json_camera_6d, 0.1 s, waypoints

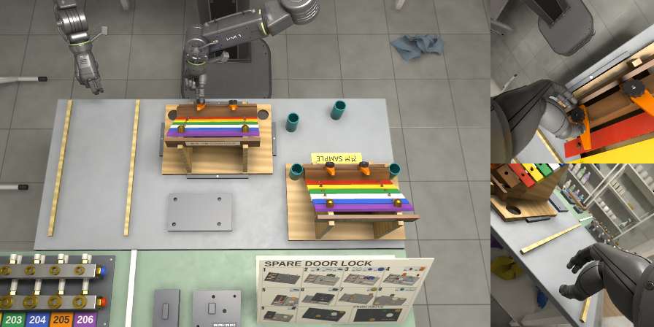R -460 -248 1313, 0 43 90, 20 89 -42, 30, tips 13 18 104, 20 61 105, 5 61 106, -8 34 56, -18 33 50. L -137 -202 1292, 1 94 34, 21 33 -92, 36, tips 12 -15 104, 20 -64 105, 5 -63 105, -8 -34 51, -18 -34 47. Base. Camera 1246, 0 -34 -94
{"right": {"position": [-0.460, -0.248, 1.313], "rotation": [0.979, -0.183, 0.086, 0.202, 0.886, -0.417], "gripper": 0.030, "thumb": [0.013, 0.018, 0.104], "index": [0.020, 0.061, 0.105], "middle": [0.005, 0.061, 0.106], "ring": [-0.008, 0.034, 0.056], "little": [-0.018, 0.033, 0.050]}, "left": {"position": [-0.137, -0.202, 1.292], "rotation": [0.977, -0.083, 0.196, 0.213, 0.325, -0.921], "gripper": 0.036, "thumb": [0.012, -0.015, 0.104], "index": [0.020, -0.064, 0.105], "middle": [0.005, -0.063, 0.105], "ring": [-0.008, -0.034, 0.051], "little": [-0.018, -0.034, 0.047]}, "base": [0.000, 0.000, 0.000]}

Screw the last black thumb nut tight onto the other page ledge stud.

{"right": {"position": [-0.460, -0.248, 1.313], "rotation": [0.978, -0.191, 0.086, 0.209, 0.884, -0.418], "gripper": 0.031, "thumb": [0.013, 0.018, 0.104], "index": [0.020, 0.060, 0.105], "middle": [0.006, 0.061, 0.105], "ring": [-0.009, 0.033, 0.055], "little": [-0.018, 0.033, 0.049]}, "left": {"position": [-0.138, -0.204, 1.291], "rotation": [0.494, -0.302, 0.815, 0.869, 0.167, -0.465], "gripper": 0.037, "thumb": [0.012, -0.014, 0.104], "index": [0.020, -0.064, 0.105], "middle": [0.005, -0.064, 0.105], "ring": [-0.008, -0.034, 0.055], "little": [-0.017, -0.032, 0.050]}, "base": [0.000, 0.000, 0.000]}
